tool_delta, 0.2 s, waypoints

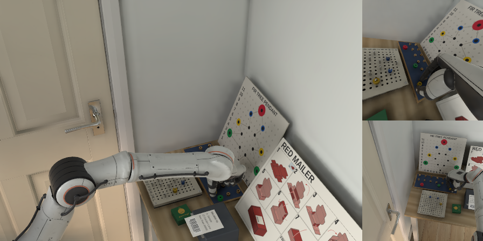R 96 1138 1084, -11 99 5, 43 0 90, 7, tips 21 46 177, 22 87 179, 9 62 105, -14 57 94, -30 55 84. Base. Camera 1169, -1 61 79, 100 2 0

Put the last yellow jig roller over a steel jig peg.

R500500501500500500501t500500500i500499500m500500500r500501499l500500500 B500500500
